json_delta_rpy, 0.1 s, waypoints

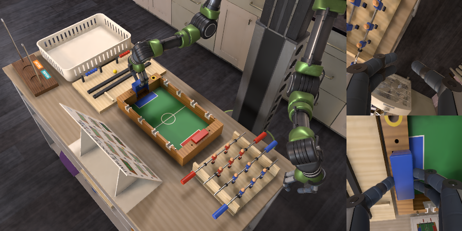R 556 -336 983, -2 4 -100, 0 100 4, 27, tips 0 -23 145, 12 21 146, -12 21 146. L 537 524 1071, -1 -10 -100, -41 91 -9, 23, tips 0 21 145, 12 -20 147, -12 -20 147. Base. Camera 1171 553 2056, -43 -45 -78, -73 68 1

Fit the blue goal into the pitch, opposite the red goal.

{"right": {"position": {"x": 0.2, "y": 0.1, "z": -9.3}, "rotation": {"roll": -0.2, "pitch": 0.3, "yaw": 0.0}, "grip": 0.10, "thumb": {"thumb_x": 0.0, "thumb_y": 7.8, "thumb_z": -2.3}, "index": {"index_x": 0.0, "index_y": -7.7, "index_z": -2.5}, "middle": {"middle_x": 0.0, "middle_y": -6.8, "middle_z": -1.9}}, "left": {"position": {"x": -0.1, "y": -0.3, "z": 0.2}, "rotation": {"roll": -0.1, "pitch": 0.1, "yaw": 0.6}, "thumb": {"thumb_x": 0.0, "thumb_y": -0.2, "thumb_z": 0.6}, "index": {"index_x": 0.0, "index_y": -0.3, "index_z": 0.1}, "middle": {"middle_x": 0.0, "middle_y": -0.3, "middle_z": 0.1}}, "base": {"forward": 0.1, "left": 0.1, "turn_left": 0.0}}
